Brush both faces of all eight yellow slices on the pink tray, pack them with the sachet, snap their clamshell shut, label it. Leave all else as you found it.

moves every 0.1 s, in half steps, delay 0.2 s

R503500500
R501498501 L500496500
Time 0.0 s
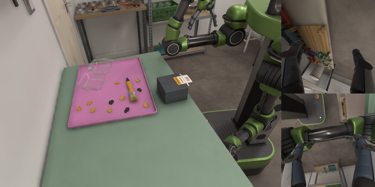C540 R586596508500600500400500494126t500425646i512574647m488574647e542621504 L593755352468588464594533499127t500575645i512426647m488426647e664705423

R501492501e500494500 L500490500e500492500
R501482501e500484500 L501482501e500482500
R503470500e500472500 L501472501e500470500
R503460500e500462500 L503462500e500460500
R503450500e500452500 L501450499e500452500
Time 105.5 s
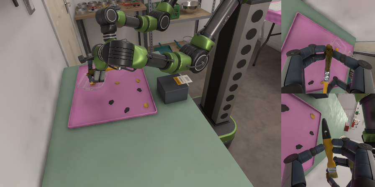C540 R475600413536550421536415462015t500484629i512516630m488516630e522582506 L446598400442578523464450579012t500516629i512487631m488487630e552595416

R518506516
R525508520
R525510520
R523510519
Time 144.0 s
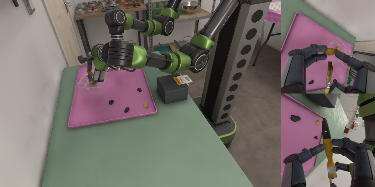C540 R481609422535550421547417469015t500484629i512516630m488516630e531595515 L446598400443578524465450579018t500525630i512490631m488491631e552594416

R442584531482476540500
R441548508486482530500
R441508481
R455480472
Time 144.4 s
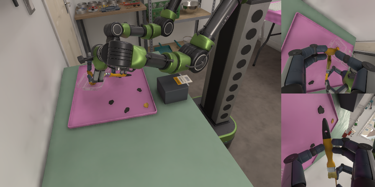C540 R471622427536550421566427484015t500484629i512516630m488516630e530597520 L446598400443579524465450579018t500525630i512490631m488491631e552594416

R473474476
R485478484
R490484488501502501500
R488486489
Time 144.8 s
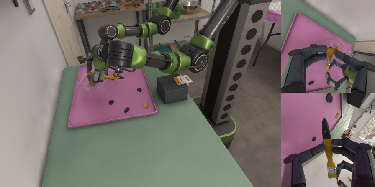C540 R465619422536549421569429487015t500484629i512516630m488516630e526592517 L446598400443579524465450579018t500525630i512490631m488491631e552594416

R487488491
R487490491
R487490491
R496494499
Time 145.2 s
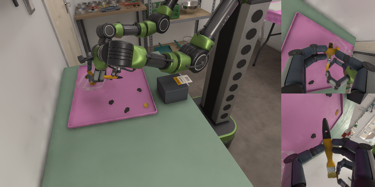C540 R463618420535550421569429486015t500484629i512516630m488516630e523589515 L446598400443579524465450579018t500525630i512490631m488491631e552594416

R506500505
R515504514
R519506515
R521506516
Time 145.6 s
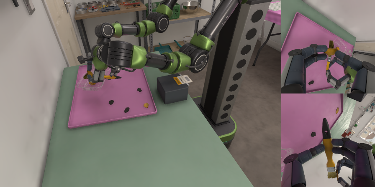C540 R463617420535550421569429486015t500484629i512516630m488516630e523589515 L446598400443579524465450579018t500525630i512490631m488491631e552595416

R518504513
R507502507
R497498500
R490492493
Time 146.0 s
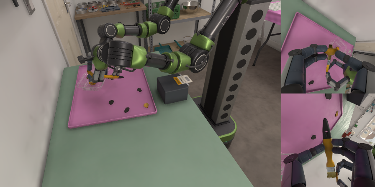C540 R465619422535550421569429485015t500484629i512516630m488515630e526592516 L446598400443579524465450579018t500525630i512490631m488491631e552594416

R484488491
R484490491
R487490491
R497494497
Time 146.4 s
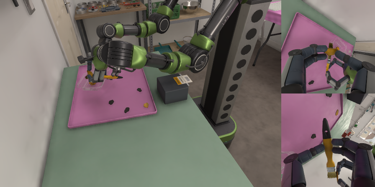C540 R463618420535550421569429486015t500484629i512516630m488516630e524589515 L446598400443579524465450579018t500525630i512490631m488491631e552594416

R510500507
R518504513
R522508517m500491495
R523508519
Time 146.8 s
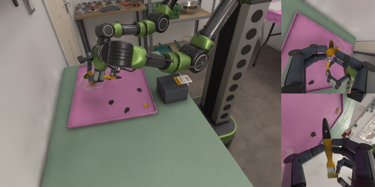C540 R463618420535550421569429486015t500484629i512516630m488515630e524590515 L446598400443579524465450579018t500525630i512490631m488491631e552595416

R525510520
R532520530
R537528537
R531526534
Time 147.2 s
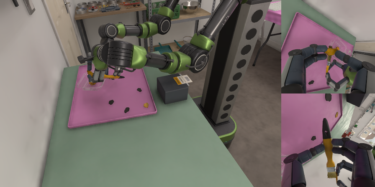C540 R467620423535550421569429486015t500484629i512516630m488516630e527594517 L446598400443579524465450579018t500525630i512490631m488491631e552594416

hold
hold
hold
hold
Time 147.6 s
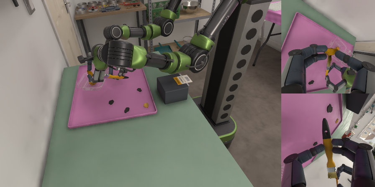C540 R470623427535550421569429486015t500484629i512516630m488516630e531598521 L446598400443579524465450579018t500525630i512490631m488491631e552594416

R506466538497514494500 L487518537494496486500
R509434573494528489500 L475538572489494471500
R510408604492540482500 L465554603484492458500
R512398617491544481500 L460560615482490454500
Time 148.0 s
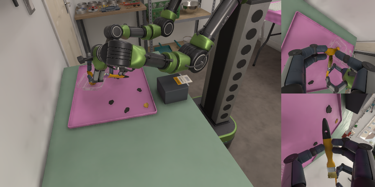C540 R471619431531549418567427482015t500484629i512516630m488516630e533600524 L444601404447582522461454580018t500525630i512490631m488491631e550594418

R514394618492544479500 L458562616481490453500
R514394618492544479500 L457564615481490453500
R513392615492544479500 L458564614482490451500
R512398611492542479500 L458566614482490454500
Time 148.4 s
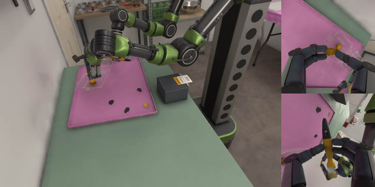C540 R472603449515543411553420471015t500484629i512516630m488516630e538606533 L437611421470595512447473581018t500525630i512490631m488491631e541590427

R511426583492532485500 L462568606484492458500
L467572592484492464500
R505482521498506496500 L480568563490496475500
R503492506 L491564533
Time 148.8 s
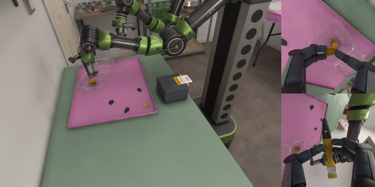C540 R473590463501538408539415465015t500484629i512516630m488516630e540608538 L431623438494600502439494579018t500525630i512490631m488491631e530580436

L500558511
L503554503
L501542501
L501530501
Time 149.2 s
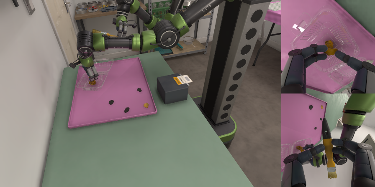C540 R473590464501538408538415465015t500484629i512516630m488516630e540608538 L430633442500600500439500579018t500525630i512490631m488491631e527577439

L501518501
hold
hold
hold
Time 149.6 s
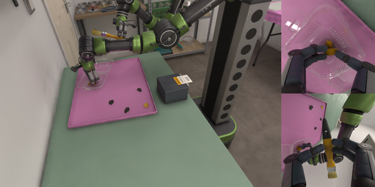C540 R473589464501538408538415465015t500484629i512516630m488516630e540608538 L430636442500600500439500579018t500525630i512490630m488491631e527576439

hold
hold
hold
hold
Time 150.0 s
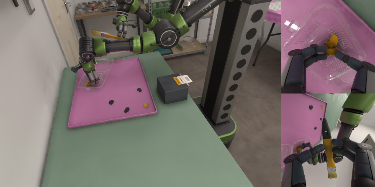C540 R473589464501538408538415465015t500484629i512516630m488516630e539608538 L429637442499600500439500579016t500524629i512490630m488492631e527576439

R501500499
hold
hold
R503498500
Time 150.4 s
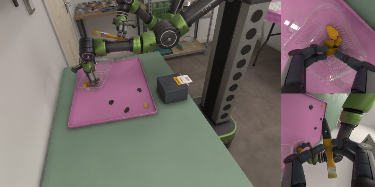C540 R473590464501538408538415465015t500484629i512516630m488516630e539608538 L430638442500600500439500579016t500524629i512490630m488491631e527577439

hold
hold
hold
hold
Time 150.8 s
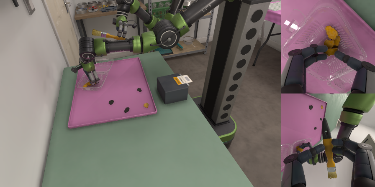C540 R473590463501538408538415465015t500484629i512516630m488516630e540608538 L430637442500600500439500579016t500524629i512490630m488491631e527577439

hold
Li500504498m500503497
L503500500t500498499i500496500m500495499
Lt500505500i500489500m500483500
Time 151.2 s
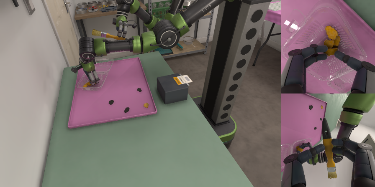C540 R473590463501538408538415465015t500484629i512516630m488516630e540608538 L430637442500600500439500579016t500524629i512490630m488491631e527577439

L504502501t500510501i500484501m500478500
L504502501t500511501i500480500m500480500
L504502501t500506500i500486500m500489499
hold
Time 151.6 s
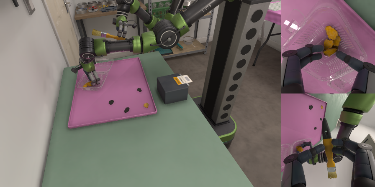C540 R473590463501538408538415465015t500484629i512516630m488516630e540608538 L430638442500600500439500579040t500531630i512476631m488472631e527577439

L503498500m500499500
L503484500
L503466500
L506436500496502502500
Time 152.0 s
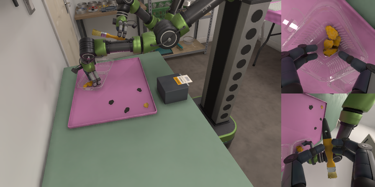C540 R473590463501538408538415465015t500484629i512516630m488516630e540608538 L430638442500600500439500579048t500533629i512468631m488468630e527577439

L511414497489510506500
L526420489472528515500
L544442481456548525500
L557470474442564531500
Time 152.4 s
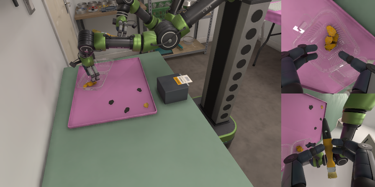C540 R473590463501538408538415465015t500484629i512516630m488516630e540608538 L431627441496600495443502582048t500533629i512468631m488468631e529580440

L562486470433572531500
L565496467431576531500
L566500466429578527500
L568502465430580523500
